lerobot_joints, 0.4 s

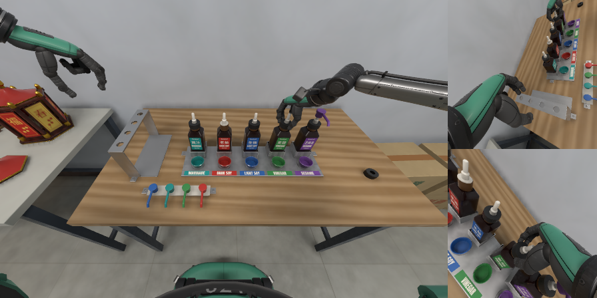R joints 107 60 -107 100 81 -48 24, 574 -230 176, 0 0 -100, 93 36 0, 33, tips 14 23 124, 24 70 125, 5 72 125, -10 41 57, -22 41 52. L joints 124 72 -101 83 118 -76 -35, 520 369 334, 0 0 -100, -68 73 0, 52, tips 15 -13 124, 23 -80 125, 6 -80 125, -10 -40 66, -22 -39 60. Torso joints 265. Base. Head 0 41. Camera 128 0 518, 68 0 -74, 0 -100 0
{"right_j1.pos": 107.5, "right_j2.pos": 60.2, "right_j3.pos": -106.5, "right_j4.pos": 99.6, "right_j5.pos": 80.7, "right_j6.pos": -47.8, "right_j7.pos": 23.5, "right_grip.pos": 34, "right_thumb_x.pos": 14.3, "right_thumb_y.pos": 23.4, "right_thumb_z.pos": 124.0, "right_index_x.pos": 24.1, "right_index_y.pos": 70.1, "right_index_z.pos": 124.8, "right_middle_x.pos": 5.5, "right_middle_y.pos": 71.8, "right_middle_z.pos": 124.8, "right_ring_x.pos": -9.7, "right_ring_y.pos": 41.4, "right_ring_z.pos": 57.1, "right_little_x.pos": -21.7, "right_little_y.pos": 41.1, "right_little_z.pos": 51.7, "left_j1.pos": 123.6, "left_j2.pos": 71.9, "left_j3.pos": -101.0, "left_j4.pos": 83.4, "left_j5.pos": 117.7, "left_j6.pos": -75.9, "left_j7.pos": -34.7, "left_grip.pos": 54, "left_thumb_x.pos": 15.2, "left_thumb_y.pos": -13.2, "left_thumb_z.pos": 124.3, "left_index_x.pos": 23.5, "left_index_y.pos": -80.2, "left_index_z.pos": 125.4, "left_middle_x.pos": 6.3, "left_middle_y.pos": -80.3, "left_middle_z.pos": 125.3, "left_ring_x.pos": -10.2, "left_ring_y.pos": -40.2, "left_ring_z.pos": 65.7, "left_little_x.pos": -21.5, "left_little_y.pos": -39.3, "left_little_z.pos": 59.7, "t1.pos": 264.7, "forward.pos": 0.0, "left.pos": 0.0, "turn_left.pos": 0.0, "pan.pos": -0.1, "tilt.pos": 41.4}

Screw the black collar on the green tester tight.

{"right_j1.pos": 107.6, "right_j2.pos": 51.0, "right_j3.pos": -106.3, "right_j4.pos": 102.9, "right_j5.pos": 58.6, "right_j6.pos": -75.4, "right_j7.pos": 85.3, "right_grip.pos": 18, "right_thumb_x.pos": 19.1, "right_thumb_y.pos": 60.1, "right_thumb_z.pos": 109.1, "right_index_x.pos": 21.7, "right_index_y.pos": 51.6, "right_index_z.pos": 119.5, "right_middle_x.pos": 5.2, "right_middle_y.pos": 52.8, "right_middle_z.pos": 117.8, "right_ring_x.pos": -9.7, "right_ring_y.pos": 42.3, "right_ring_z.pos": 56.1, "right_little_x.pos": -21.4, "right_little_y.pos": 41.2, "right_little_z.pos": 51.5, "left_j1.pos": 123.6, "left_j2.pos": 71.9, "left_j3.pos": -101.0, "left_j4.pos": 83.4, "left_j5.pos": 117.7, "left_j6.pos": -75.8, "left_j7.pos": -34.7, "left_grip.pos": 55, "left_thumb_x.pos": 15.1, "left_thumb_y.pos": -13.3, "left_thumb_z.pos": 124.3, "left_index_x.pos": 23.5, "left_index_y.pos": -79.8, "left_index_z.pos": 125.4, "left_middle_x.pos": 6.3, "left_middle_y.pos": -80.2, "left_middle_z.pos": 125.3, "left_ring_x.pos": -10.3, "left_ring_y.pos": -40.7, "left_ring_z.pos": 65.8, "left_little_x.pos": -21.2, "left_little_y.pos": -39.3, "left_little_z.pos": 59.9, "t1.pos": 264.8, "forward.pos": -0.2, "left.pos": 0.1, "turn_left.pos": 0.0, "pan.pos": -0.1, "tilt.pos": 41.4}
